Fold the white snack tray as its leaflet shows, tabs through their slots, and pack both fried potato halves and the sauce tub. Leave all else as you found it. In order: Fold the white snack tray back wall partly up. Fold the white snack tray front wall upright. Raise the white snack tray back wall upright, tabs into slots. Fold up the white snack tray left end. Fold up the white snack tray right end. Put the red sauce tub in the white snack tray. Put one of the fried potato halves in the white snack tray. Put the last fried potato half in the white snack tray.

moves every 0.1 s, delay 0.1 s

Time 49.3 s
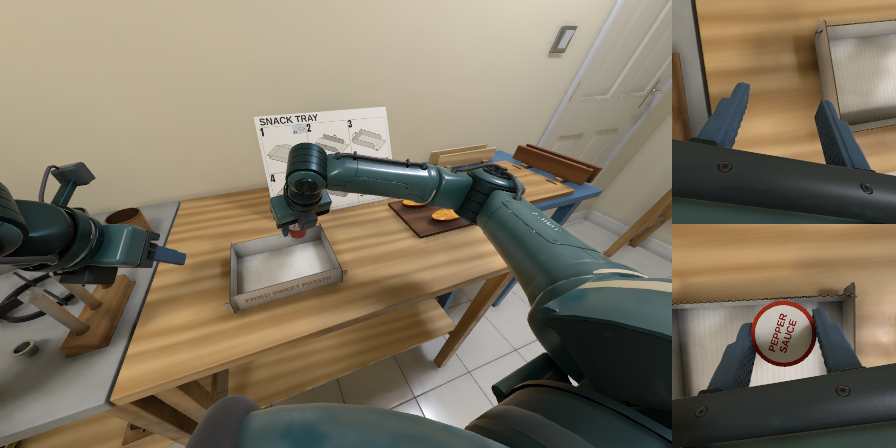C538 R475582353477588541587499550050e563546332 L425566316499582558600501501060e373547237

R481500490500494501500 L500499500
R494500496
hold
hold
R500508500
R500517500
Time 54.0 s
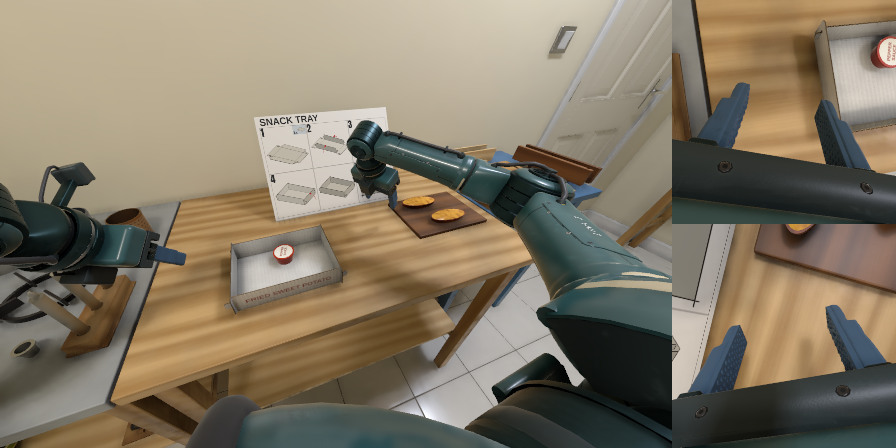C538 R535583388533588533571499430072e578545328 L425567316499582558600501501060e373547237

R532502517501519500500
R531502517500519500503
R531502517500519500500
R530501517500518499503
R529502516500517499500
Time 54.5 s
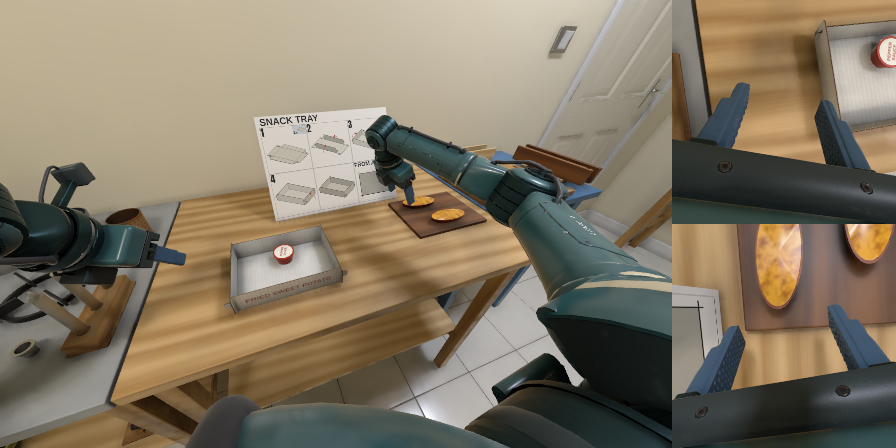C538 R552584397542589519542500409075e576545329 L425567316499582558600501501060e373547237

R522502511500513500500
R511500505501506500500
hold
hold
hold
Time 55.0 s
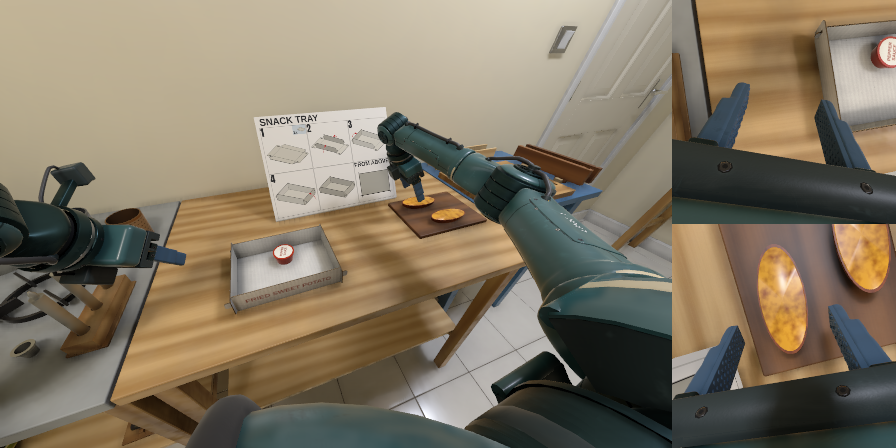C538 R561584401545588511525500403076e572544330 L425567316499582558600501501060e373547237

R508505503500501500496
R515509504500503500494e503499499
R516515504
R513518503500501500500
R508521501
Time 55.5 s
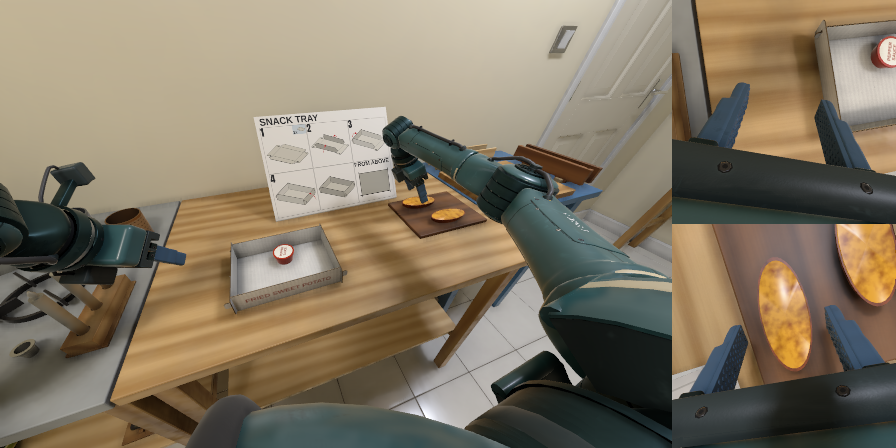C538 R565588403546588511522500403070e573544330 L425567316499582558600501501060e373547237

R504519501
R501512500
hold
hold
R500500500
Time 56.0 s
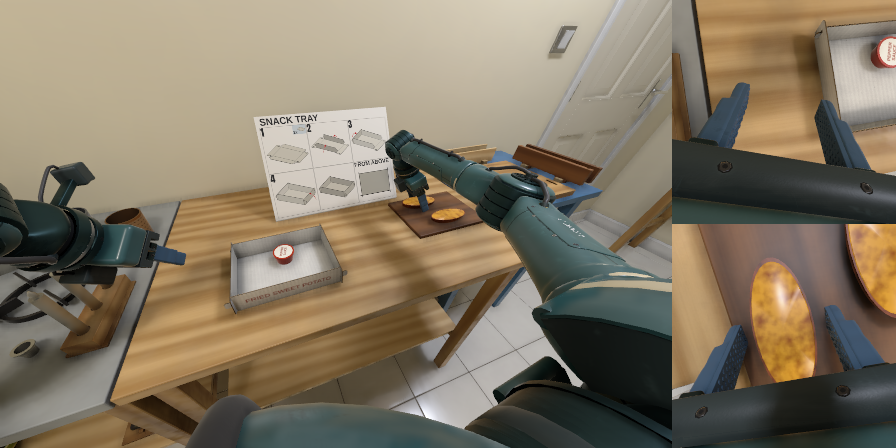C538 R568595403546588510522500402070e574547329 L425567316499582558600501501060e373547237

R500500500500500500474
hold
hold
hold
hold
hold
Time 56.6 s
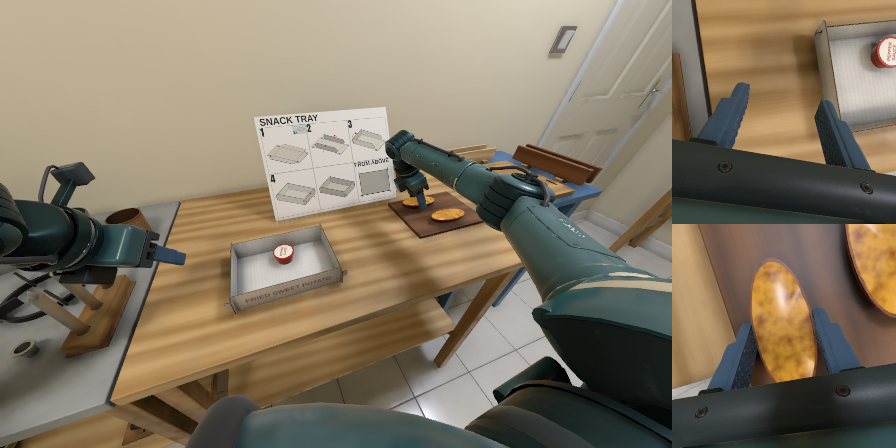C538 R568595403546588510522500402049e574547329 L425567316499582558600501501060e373547237

R500500500500500500494
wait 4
R500488500
R499475500
R496463497
R490461494500499500500
R480470488500492500500
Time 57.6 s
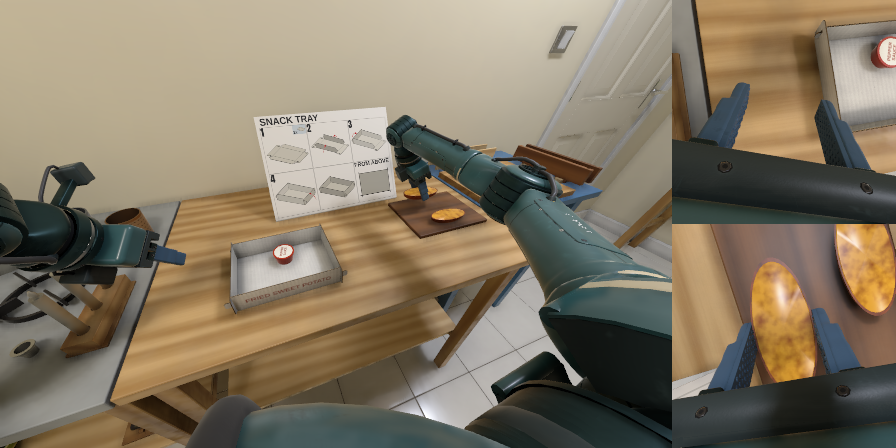C538 R566584402546588510522500403049e574544329 L425567316499582558600501501060e373547237

R471484482500485500500e514495496
R464495477500481500500
R459500475499481500500
R456502474499481500500
R456503473500481500500
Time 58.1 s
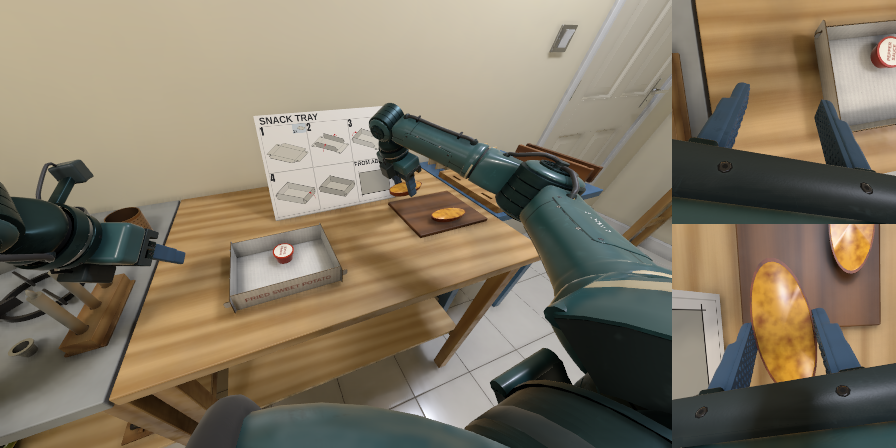C538 R549577392541588523549500413049e579542328 L425566316499582558600501501060e373546237

R457503473500481500500
R457503473499481500500e494501502
R456502473499480500500e492496503
R455502473500480501500e490493504
R456503473500481501500e487494505
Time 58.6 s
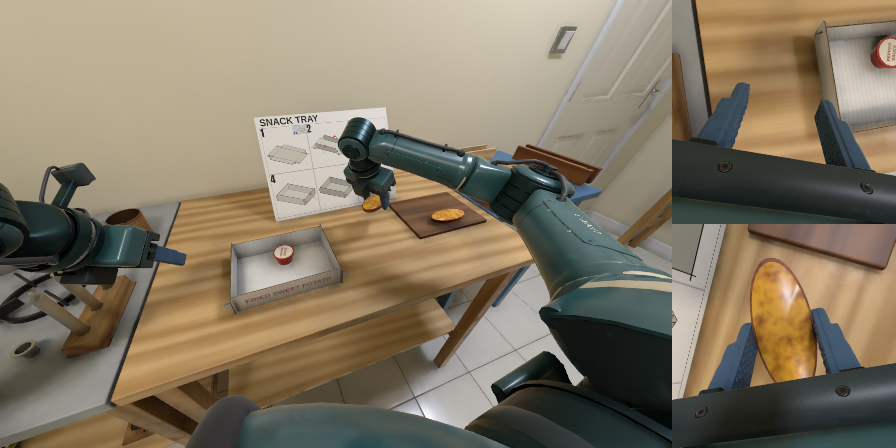C538 R526580378531588536577500436049e577544328 L425567316499582558600501501060e373547237

R456502473499481500500
R456501473499481500500
R456502473500481500500
R456502473500481500500
R456502472500481501500
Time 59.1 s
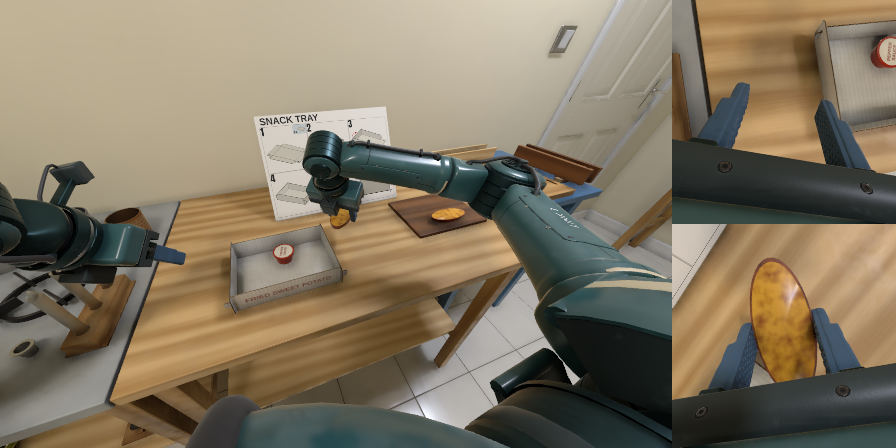C538 R503580363516588544594500466049e568543331 L425566316499582558600501501060e373547237

R456501472500480501500e476499504
R456502472500480500500e473499503
R455501472500481500500e469500502
R456502472499481500500e469499501
R456502472499481500500
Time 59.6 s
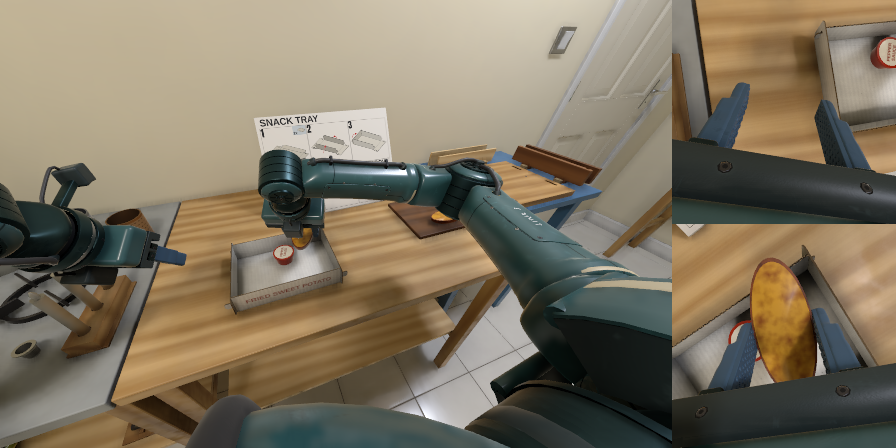C538 R479582349500588547600500501049e554544333 L425567316499582558600501501060e373547237

R457501472500481501500
R460501474500482501500
R467502478500485500500
R480501487500491500500
hold
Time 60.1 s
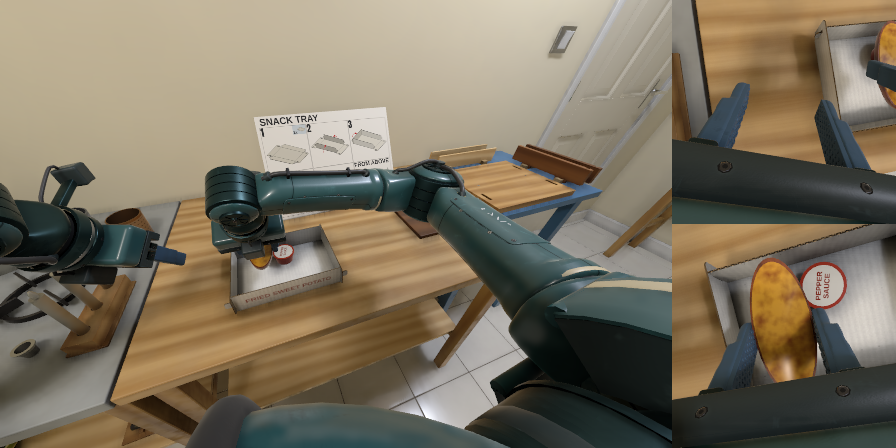C538 R459582336486588544595500531049e539544332 L425567316499582558600501501060e373547237

hold
hold
R500508500
R500517500
R500525500
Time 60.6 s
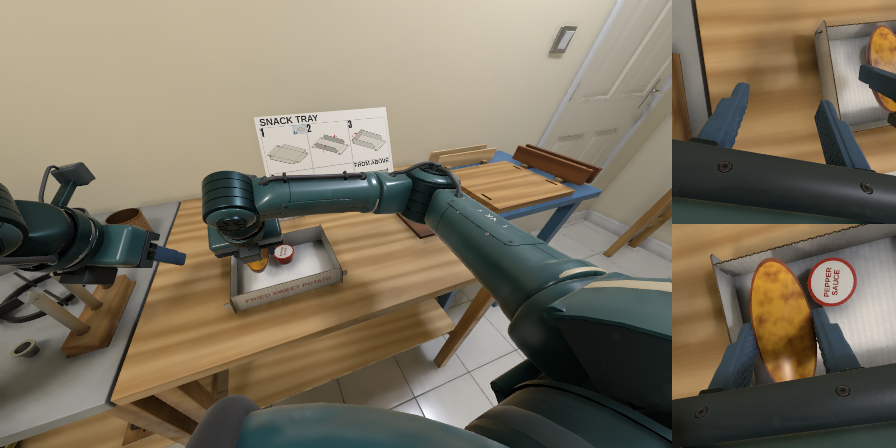C538 R458584335485588544595500532049e538545332 L425567316499582558600501501060e373547237

R500527500e502511499
R500524500
R500518500
R500515500
R501512500
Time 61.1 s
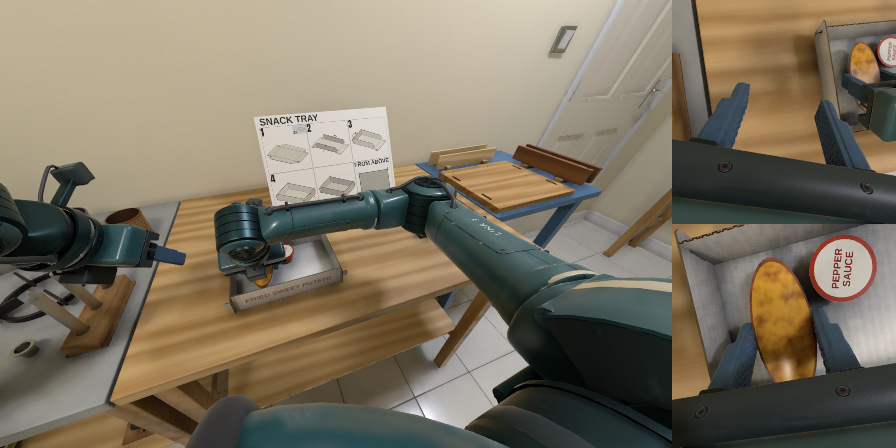C538 R458596335485588544595500532049e538550331 L425567316499582558600501501060e373547237

R501507500
hold
hold
R500503499499500500513
hold
hold
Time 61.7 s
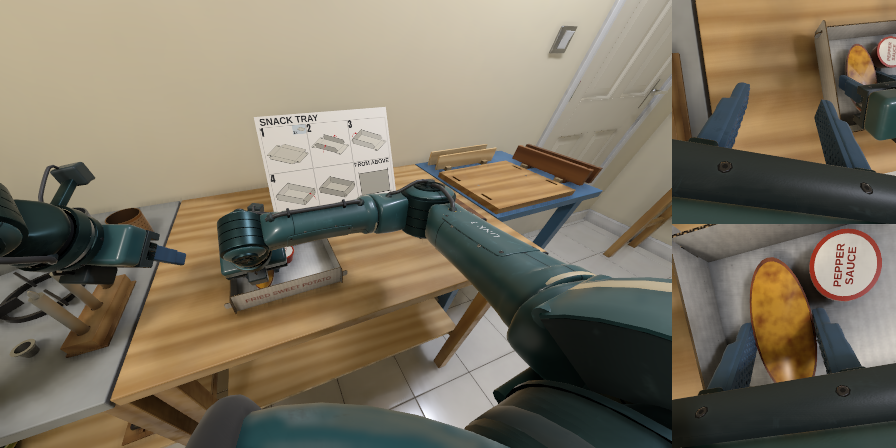C538 R458599335485588544595500532054e539552331 L425567316499582558600501501060e373547237

hold
R500494501
R500483501
R501469500
R502457500e499476503
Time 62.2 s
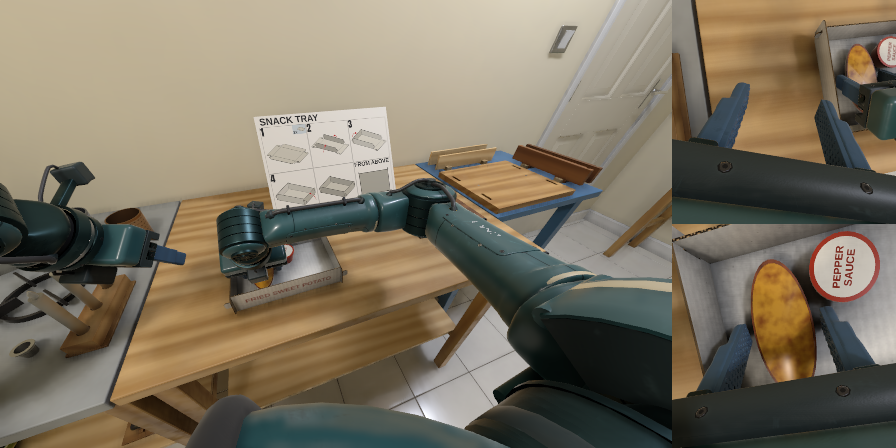C538 R458596335485588544595500532062e539551331 L425567316499582558600501501060e373547237

R509459504500503500500
R522471510500509500500
R535486515500514499503
R544496519500517499500
R548501521500518500500e535494501
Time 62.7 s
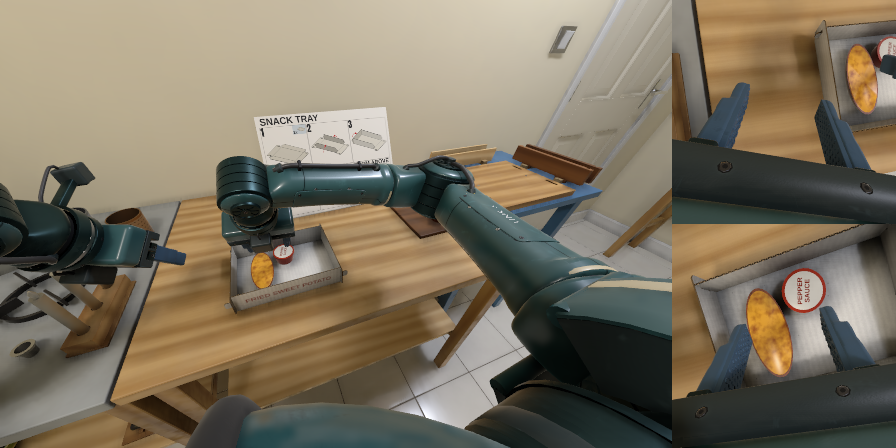C538 R467579339490588546598500521062e544543333 L425567316499582558600501501060e373547237

R549503521500519500500e539488500
R549502520500519500500e538489498
R550503520500519499500
R550502521500519499503
R549503520500519500500
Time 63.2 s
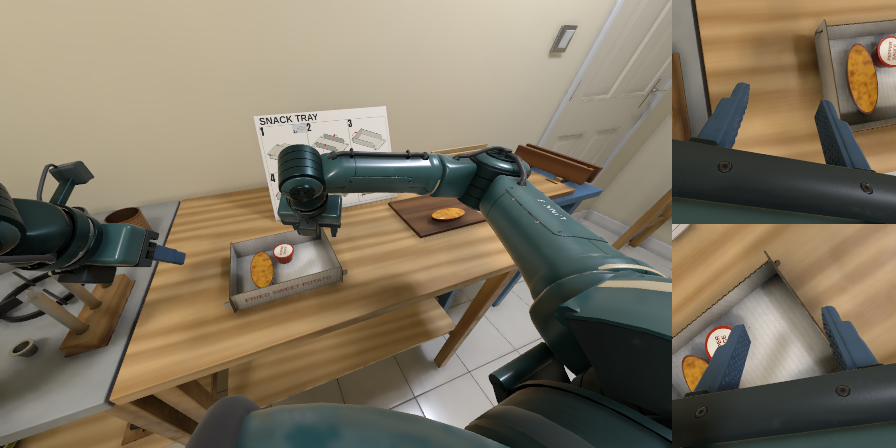C538 R493579350506588546599500487065e564539332 L425566316499582558600500501060e373547237

R549503520500519500500
R549502520500519499500
R549502520500519499500e529499489
R549503519500518500500e530497487
R549503519500518500504
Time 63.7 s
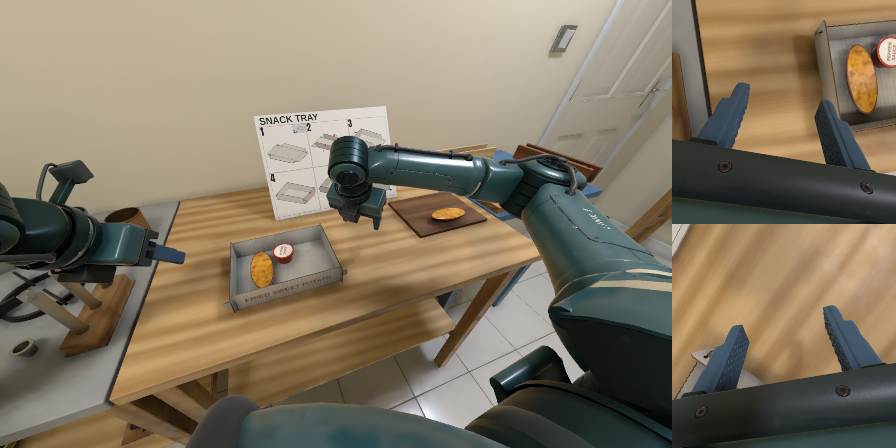C538 R519581360521588542589500454068e581541327 L425566316499582558600501501060e373547237

R549503519500519499500
R549503520500519499500
R548502520500519500500
R549501519500519500500
R548502518500519500500
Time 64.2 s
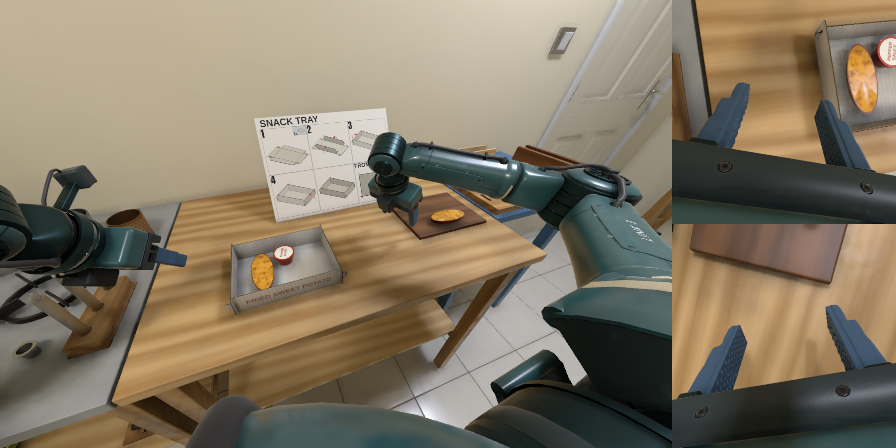C538 R545584371534589532568500427072e593542321 L425568316499582558600501501060e373547237

R548503518501518500503
R548503519501518499500e509497494
R545502518500517499500e506495496
R539501515500515500500
R528500510500511500500
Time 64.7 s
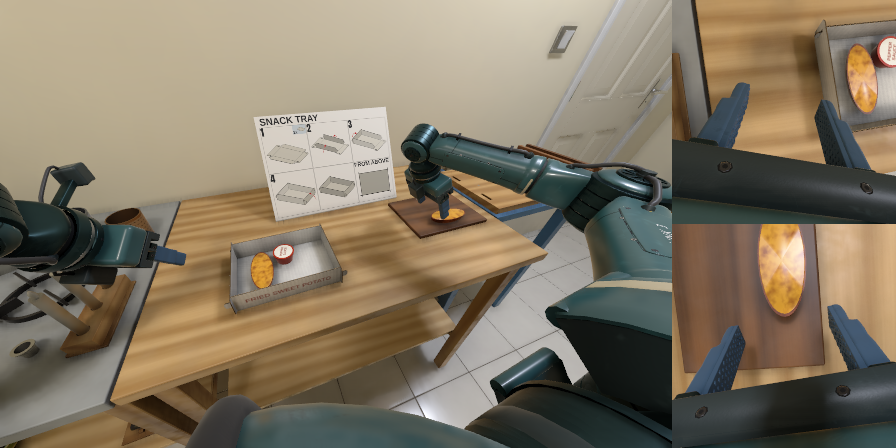C538 R570584380543588519540500408075e599540317 L425566316499582558600501501060e373547237

R513500505
hold
R499500500501500500500
hold
hold
